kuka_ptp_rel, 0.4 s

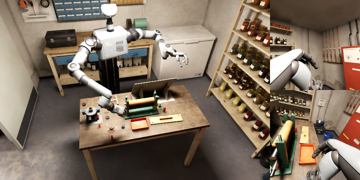R joints 58 57 -69 79 115 -49 -22, 613 -177 198, -30 22 -93, 69 72 -5, 23, tips 17 19 124, 26 73 125, 6 44 75, -13 40 66. L joints -17 75 4 120 -14 -39 124, 592 425 466, 80 -14 -58, -52 -62 -58, 20, tips 17 -21 124, 26 -71 125, 6 -44 75, -13 -41 66. Torso joints 834. Base. Camera 1497 -538 1288, -65 36 -66, 48 88 1

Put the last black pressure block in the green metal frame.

R: PTP_REL {A1 -0.02, A2 0.52, A3 -0.19, A4 0.75, A5 -0.31, A6 0.45, A7 0.82}
R: GRIP(22.5)
L: PTP_REL {A1 0.18, A2 -0.04, A3 -0.13, A4 -0.11, A5 0.04, A6 0.03, A7 -0.01}
L: GRIP(19.5)
SET_base({forward -16.6, left 1.2, turn_left -8.52})
